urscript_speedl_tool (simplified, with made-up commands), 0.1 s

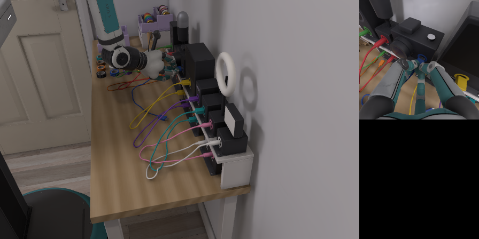R -34 527 1018, 68 47 55, 13 66 -74, 10, tips 0 -12 147, -2 1 137, 9 8 147, -3 14 147, -19 -6 150. Base. Camera 682, -1 60 80, 100 2 0

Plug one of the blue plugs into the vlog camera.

speedl(in_tool([0.000, 0.000, 0.000, 0.00, 0.00, 0.00]), a=5)
rq_move(242)
set_thumb([0.000, 0.000, 0.000])
set_index([0.031, -0.006, 0.010])
set_middle([-0.015, -0.005, -0.009])
set_ring([0.000, 0.000, 0.000])
set_little([0.013, 0.003, -0.011])
set_base([0.000, 0.000, 0.00])
